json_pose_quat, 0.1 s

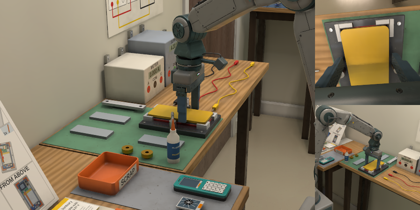R 495 -120 40, 0 1 -100, -14 99 1, 84. Base. Camera -79 926 539, 50 -78 -37, -85 -53 -2
{"arm": {"position": [0.495, -0.120, 0.040], "rotation": [0.003, -0.071, 0.997, 0.003], "gripper": 0.084}, "base": [0.000, 0.000, 0.000]}

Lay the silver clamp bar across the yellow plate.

{"arm": {"position": [0.495, -0.120, 0.046], "rotation": [0.000, -0.071, 0.997, 0.006]}}
